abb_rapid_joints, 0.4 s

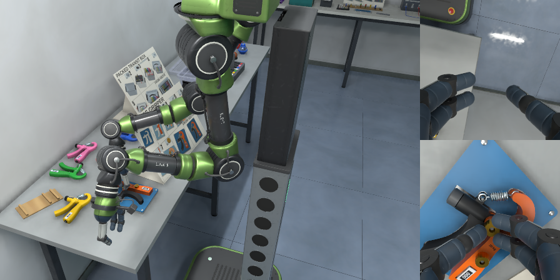R joints -36 22 59 37 -91 75, 444 116 52, 1 -3 -100, 74 -67 3, 5, tips 0 -12 144, 12 11 146, -12 10 145. L joints 39 -17 128 -32 -88 -128, 276 451 198, 0 -2 -100, -11 99 -2, 33, tips 0 26 146, 12 -24 146, -12 -24 146. Torso joints 811. Base. Camera -203 1043 1035, 25 -78 -57, -95 -32 3
T_ROB_R: MoveAbsJ [-35.6,21.8,59.2,37.2,-90.8,75.2], vmax, fine, tool0;
T_ROB_R: g_MoveTo 5.1;
T_ROB_R: Set_thumb [0.0,-12.0,144.0];
T_ROB_R: Set_index [11.5,10.6,146.0];
T_ROB_R: Set_middle [-11.5,9.8,145.5];
T_ROB_L: MoveAbsJ [38.8,-17.0,128.4,-32.1,-88.1,-128.3], vmax, fine, tool0;
T_ROB_L: g_MoveTo 32.9;
T_ROB_L: Set_thumb [0.0,26.1,145.9];
T_ROB_L: Set_index [11.5,-23.9,146.3];
T_ROB_L: Set_middle [-11.5,-23.9,146.1];
Set_torso [811.1];
Set_base [0.0,0.0,0.0];

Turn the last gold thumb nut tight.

T_ROB_R: MoveAbsJ [-37.2,11.7,73.3,31.7,-60.6,123.2], vmax, fine, tool0;
T_ROB_R: g_MoveTo 0.0;
T_ROB_R: Set_thumb [0.0,-2.4,139.7];
T_ROB_R: Set_index [11.5,0.6,142.0];
T_ROB_R: Set_middle [-11.5,3.2,143.1];
T_ROB_L: MoveAbsJ [38.7,-17.0,128.3,-32.2,-88.1,-128.3], vmax, fine, tool0;
T_ROB_L: g_MoveTo 32.5;
T_ROB_L: Set_thumb [0.0,25.9,145.8];
T_ROB_L: Set_index [11.5,-24.0,146.3];
T_ROB_L: Set_middle [-11.5,-24.0,146.0];
Set_base [0.1,-0.1,0.0];
